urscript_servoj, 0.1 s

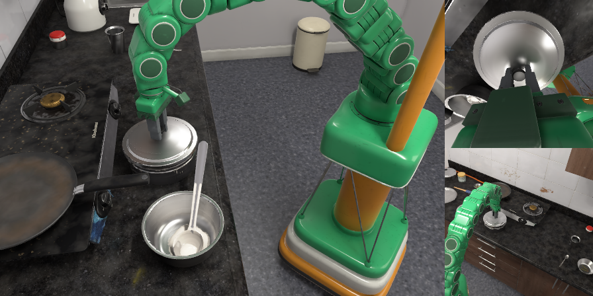R joints -57 16 1 13 -1 26 37, 457 603 120, -1 0 -100, 32 -95 0, 27. Camera -126 1096 750, 44 -58 -68, -80 -60 0
servoj([-0.9997, 0.2791, 0.0172, 0.2335, -0.0216, 0.4588, 0.6498])
rq_move(182)

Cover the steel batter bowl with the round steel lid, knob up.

servoj([-0.9976, 0.2794, 0.0176, 0.2363, -0.0222, 0.4546, 0.6474])
rq_move(254)
